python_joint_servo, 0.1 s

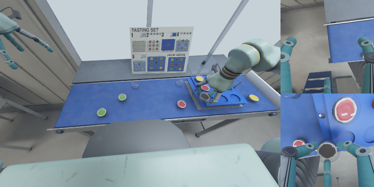R joints 101 78 -96 128 -122 112 -34, 347 -373 97, 0 1 -100, -67 -74 0, 48, tips 0 -32 146, 28 16 146, -28 16 146. L joints 125 53 -112 68 -120 130 -101, 519 457 271, 0 0 -100, 39 -92 0, 142, tips 0 82 147, 71 -41 147, -71 -41 147. Torso joints 362. Base. Camera 98 -6 507, 58 -5 -81, -8 -100 0
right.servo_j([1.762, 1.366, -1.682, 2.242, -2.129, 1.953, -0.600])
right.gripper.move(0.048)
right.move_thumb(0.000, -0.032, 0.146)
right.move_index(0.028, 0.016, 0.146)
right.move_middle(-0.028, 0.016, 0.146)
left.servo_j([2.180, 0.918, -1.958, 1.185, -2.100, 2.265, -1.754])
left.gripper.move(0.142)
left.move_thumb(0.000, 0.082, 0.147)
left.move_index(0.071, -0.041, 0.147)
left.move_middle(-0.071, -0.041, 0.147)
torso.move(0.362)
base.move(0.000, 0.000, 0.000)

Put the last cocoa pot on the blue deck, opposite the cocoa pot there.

right.servo_j([1.788, 1.493, -1.696, 2.090, -2.180, 2.010, -0.908])
right.gripper.move(0.033)
right.move_thumb(0.000, -0.023, 0.144)
right.move_index(0.019, 0.010, 0.143)
right.move_middle(-0.019, 0.009, 0.143)
left.servo_j([2.179, 0.917, -1.959, 1.184, -2.100, 2.265, -1.755])
